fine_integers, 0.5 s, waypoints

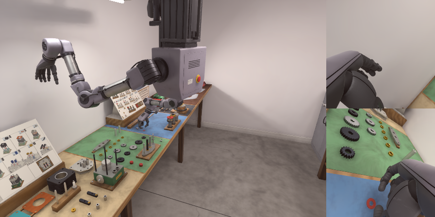R 502 -231 845, 0 1 -100, 27 96 0, 14, tips 15 26 109, 23 67 110, 5 43 74, -11 40 66, -27 38 59. L 593 425 1370, 0 0 -100, -100 0 0, 96, tips 15 12 123, 26 -105 124, 5 -106 125, -16 -106 122, -40 -102 103. Base. Camera -585 944 1618, 56 -75 -35, -80 -60 0
50215,-23078,84501,-4267,-31078,-74,1416,1517,2594,10873,2268,6669,10967,500,4350,7414,-1131,4018,6604,-2703,3751,5910,59264,42466,137015,-22207,22199,3,9600,1502,1199,12308,2592,-10543,12443,500,-10619,12530,-1611,-10633,12168,-3972,-10202,10318,0,0,0

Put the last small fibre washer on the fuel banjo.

50212,-23005,81734,-4223,-31153,-20,1416,1536,2646,10868,2236,6629,10960,500,4357,7367,-1142,4012,6588,-2738,3775,5841,59254,42449,136999,-22214,22211,-5,9600,1500,1194,12310,2592,-10540,12445,500,-10616,12531,-1611,-10632,12168,-3972,-10201,10319,16,11,4
